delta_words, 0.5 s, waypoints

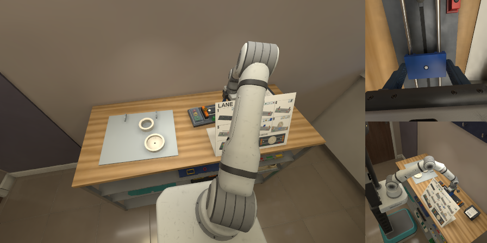R 286 695 684, 1 100 0, 26 0 -97, 75. Base. Head -9 52. Camera 763, 0 78 62, 100 0 0

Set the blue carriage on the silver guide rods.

R down 9 close 12 B500500500 E499500
